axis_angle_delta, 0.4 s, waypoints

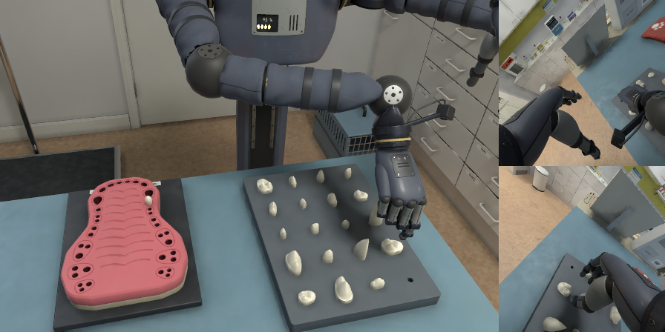R 588 162 100, 0 0 -100, 100 8 0, 25, tips 15 19 125, 15 74 126, 6 44 74, -10 40 66, -21 39 59. L 546 274 325, 0 0 -100, -100 0 0, 96, tips 15 12 123, 21 -106 124, 4 -106 125, -13 -107 122, -28 -104 102. Base. Camera 1133 -159 682, -77 8 -63, 8 100 2

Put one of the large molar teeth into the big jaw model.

right position: 0.0 0.1 -6.0; rotation: 0.61 0.17 0.77 0.6; gripper: 2.4; thumb: 0.0 0.1 -0.1; index: 0.0 -0.1 0.0; middle: 0.0 0.0 -0.1; ring: 0.0 0.0 -0.1; little: 0.0 0.0 0.0
left position: 0.0 0.0 0.0
base: 0.0 0.0 0.0
